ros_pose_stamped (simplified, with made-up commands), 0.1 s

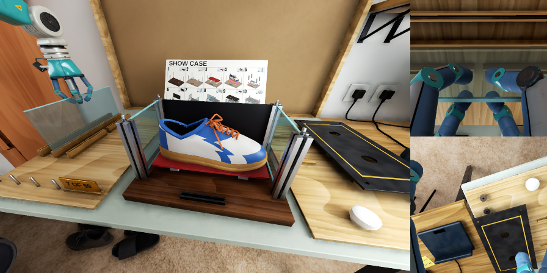R 362 -334 312, 1 0 -100, 69 73 1, 126, tips 0 -71 123, 96 0 108, 0 71 123, -96 0 109. L 383 667 148, 1 -2 -100, 42 91 -2, 21, tips 0 18 122, 17 0 122, 0 -17 122, -19 0 122. Base. Head 28 32. Camera 156 42 293, 76 39 -52, 46 -89 0
right_pose: {position: {x: 0.3616, y: -0.3338, z: 0.3119}, orientation: {x: 0.370, y: 0.929, z: 0.003, w: 0.004}}
right_gripper: {position: 0.1261}
right_thumb: {thumb_x: 0.0000, thumb_y: -0.0712, thumb_z: 0.1233}
right_index: {index_x: 0.0962, index_y: 0.0000, index_z: 0.1083}
right_middle: {middle_x: 0.0000, middle_y: 0.0707, middle_z: 0.1233}
right_ring: {ring_x: -0.0959, ring_y: 0.0000, ring_z: 0.1087}
left_pose: {position: {x: 0.3825, y: 0.6670, z: 0.1480}, orientation: {x: 0.213, y: 0.977, z: -0.010, w: 0.008}}
left_gripper: {position: 0.0214}
left_thumb: {thumb_x: 0.0000, thumb_y: 0.0176, thumb_z: 0.1224}
left_index: {index_x: 0.0170, index_y: 0.0000, index_z: 0.1221}
left_middle: {middle_x: 0.0000, middle_y: -0.0172, middle_z: 0.1221}
left_ring: {ring_x: -0.0186, ring_y: 0.0000, ring_z: 0.1221}
base: {forward: 0.0000, left: 0.0000, turn_left: 0.000}
head: {pan: 0.480, tilt: 0.551}

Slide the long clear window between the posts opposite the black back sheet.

right_pose: {position: {x: 0.3615, y: -0.3338, z: 0.3118}, orientation: {x: 0.370, y: 0.929, z: 0.003, w: 0.004}}
right_index: {index_x: 0.0958, index_y: 0.0000, index_z: 0.1086}
right_middle: {middle_x: 0.0000, middle_y: 0.0706, middle_z: 0.1234}
right_ring: {ring_x: -0.0953, ring_y: 0.0000, ring_z: 0.1094}
left_pose: {position: {x: 0.3826, y: 0.6670, z: 0.1483}, orientation: {x: 0.213, y: 0.977, z: -0.010, w: 0.008}}
left_gripper: {position: 0.0159}
left_thumb: {thumb_x: 0.0000, thumb_y: 0.0145, thumb_z: 0.1233}
left_index: {index_x: 0.0155, index_y: 0.0000, index_z: 0.1227}
left_middle: {middle_x: 0.0000, middle_y: -0.0139, middle_z: 0.1231}
left_ring: {ring_x: -0.0153, ring_y: 0.0000, ring_z: 0.1230}
base: {forward: -0.0001, left: 0.0000, turn_left: 0.000}
head: {pan: 0.478, tilt: 0.550}
